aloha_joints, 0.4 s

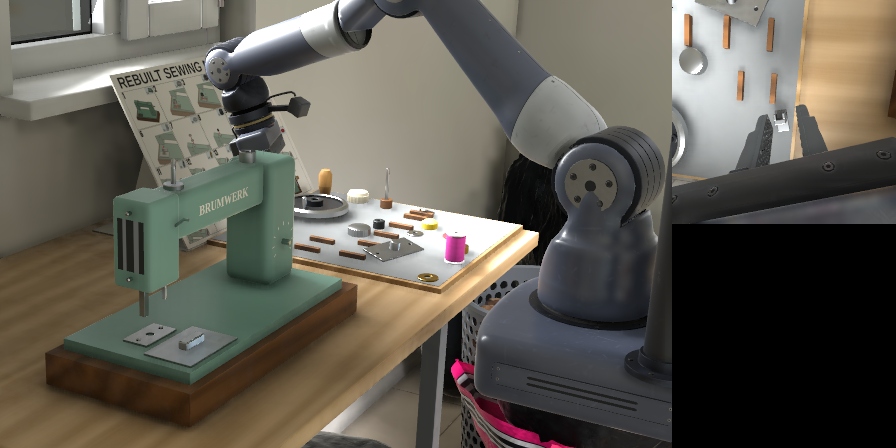R joints 7 58 53 -9 87 154, 581 -98 92, -33 -12 -94, -35 94 1, 28. Torso joints 513. Base. Camera -222 1313 558, 43 -85 -29, -89 -46 4
[0.122, 1.017, 0.919, -0.156, 1.524, 2.693, 0.26, 0.513, 0.000, 0.000, 0.000]

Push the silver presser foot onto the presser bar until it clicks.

[0.137, 1.124, 0.779, -0.134, 1.563, 2.765, 0.26, 0.513, 0.000, 0.000, 0.000]
